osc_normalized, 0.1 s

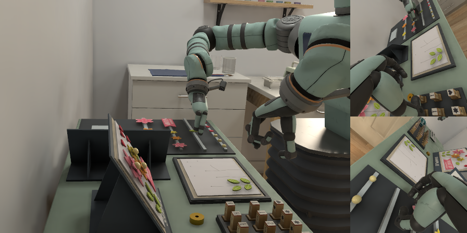R 420 -39 841, 1 2 -100, 19 98 2, 12, tips 14 22 90, 14 57 91, 6 37 62. L 398 360 935, 0 0 -100, -47 88 0, 25, tips 13 -13 91, 13 -65 92, 6 -36 63. Base. Camera 658 920 1152, -17 -95 -26, -99 16 5

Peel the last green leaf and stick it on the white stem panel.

[0.006, -0.141, -0.001, -0.006, 0.001, 0.060, 0.69, 0.000, 0.000, 0.000, 0.000, 0.000, 0.000, 0.000, 0.000, 0.000, 0.000, 0.000, 0.000, 0.000, 0.000, 0.000, 0.37, 0.000, 0.000, 0.000, 0.000, 0.000, 0.000, 0.000, 0.000, 0.000, 0.000, 0.000, 0.000]
